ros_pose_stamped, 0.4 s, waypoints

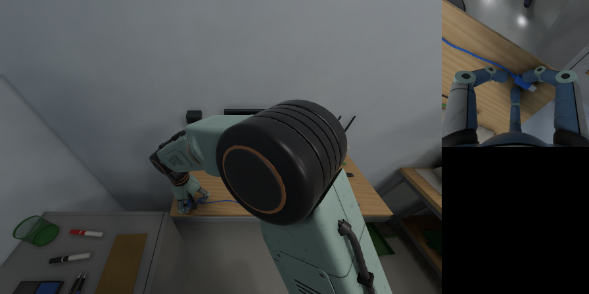R 357 311 8, -1 -18 -98, 1 98 -18, 28, tips 0 -22 132, 19 11 132, -19 11 132. Base. Head 0 44. Camera 55 210 591, 72 0 -70, 0 -100 0
pose: {position: {x: 0.3569, y: 0.3110, z: 0.0080}, orientation: {x: -0.006, y: -0.996, z: 0.090, w: 0.002}}
gripper: {position: 0.0279}
thumb: {thumb_x: 0.0000, thumb_y: -0.0221, thumb_z: 0.1323}
index: {index_x: 0.0191, index_y: 0.0107, index_z: 0.1323}
middle: {middle_x: -0.0190, middle_y: 0.0107, middle_z: 0.1323}
base: {forward: 0.0000, left: 0.0000, turn_left: 0.000}
head: {pan: 0.001, tilt: 0.769}

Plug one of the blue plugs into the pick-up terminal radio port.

pose: {position: {x: 0.3560, y: 0.3109, z: -0.0024}, orientation: {x: -0.006, y: -0.996, z: 0.090, w: 0.002}}
thumb: {thumb_x: 0.0000, thumb_y: -0.0220, thumb_z: 0.1324}
index: {index_x: 0.0188, index_y: 0.0106, index_z: 0.1322}
middle: {middle_x: -0.0188, middle_y: 0.0106, middle_z: 0.1322}
base: {forward: -0.0002, left: 0.0001, turn_left: 0.000}
